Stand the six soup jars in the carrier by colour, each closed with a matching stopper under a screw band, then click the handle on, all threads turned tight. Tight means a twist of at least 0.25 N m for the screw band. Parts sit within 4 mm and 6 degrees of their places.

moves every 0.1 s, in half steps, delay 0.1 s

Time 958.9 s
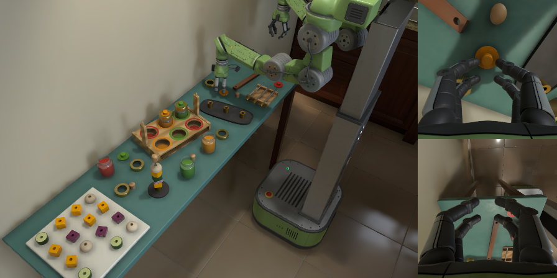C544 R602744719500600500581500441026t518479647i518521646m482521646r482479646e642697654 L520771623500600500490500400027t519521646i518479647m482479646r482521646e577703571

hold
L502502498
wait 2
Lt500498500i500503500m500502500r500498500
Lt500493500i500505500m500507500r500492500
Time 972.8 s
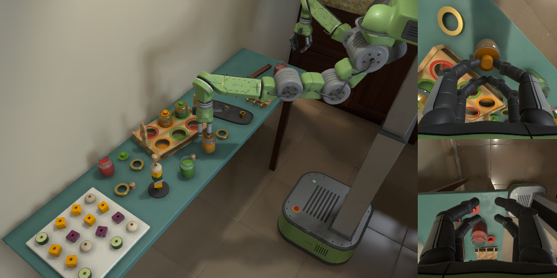C544 R627750689501600500581499441026t518479647i518521646m482521646r482479646e674700630 L500753521501600500502500400018t518516645i518482646m482493644r482507644e577690522

R426548473 L506412499t500506500i500495500m500493501r500507501
R439542477 L508394499t500513502i500488501m500482503r500518503
R460530485 L506384499t500518502i500482501m500476503r500525503
R479518490 L508386499t500517501i500483501m500476502r500524502
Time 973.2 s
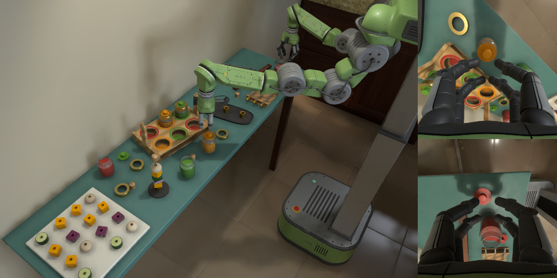C544 R611760684501600499581499441026t518479647i518521646m482521646r482479646e666704631 L501738521499600500502500400028t518521645i518477646m482487644r482513644e578683522

R492508497 L508400499t500510500i500489500m500484501r500516501
L508422501i500496500r500509500
Re500514500 L506456501t500501500m500496500r500504500
hold
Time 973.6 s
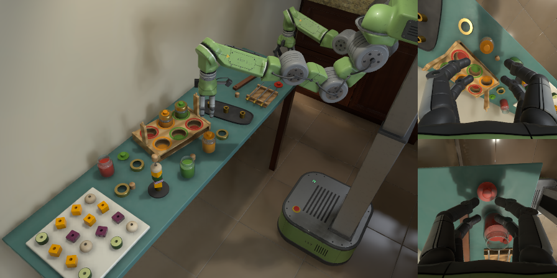C544 R608762682501600500581499441026t518479647i518521646m482521646r482479646e665705631 L501718521499600500502500400059t518537646i518462646m482464646r482536646e578671522

R502500500 L502498500
hold
hold
hold
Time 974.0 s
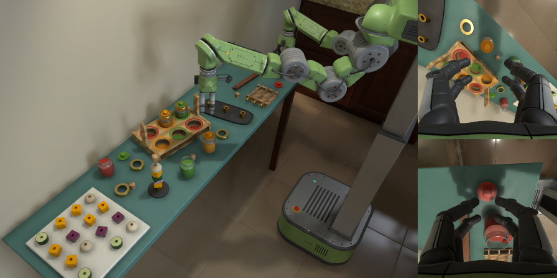C544 R608762682501600500581499441026t518479647i518521646m482521646r482479646e665706631 L501716521500600500502500400060t518537646i518462646m482463646r482537646e578669522

R504500502
hold
hold
hold
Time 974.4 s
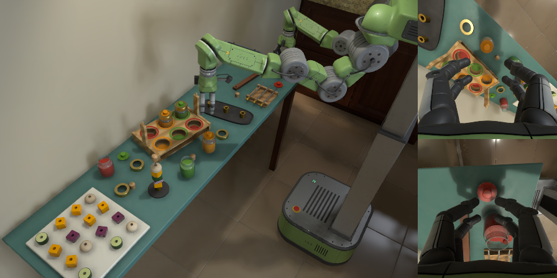C544 R608762683500600500581499441026t518479647i518521646m482521646r482479646e665706631 L501716521500600500502500400060t518537646i518462646m482463646r482537646e578669522

R504516502502500502500
R506532503
R506542503
R502542502
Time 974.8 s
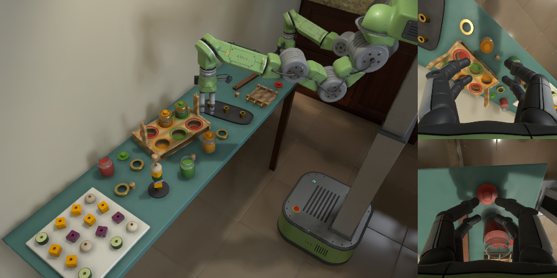C544 R608767683500600501581500441026t518479647i518521646m482521646r482479646e666708630 L501716521500600500502500400060t518537646i518462646m482463646r482537646e578669522

R502534500
R502520500
R502508500
hold
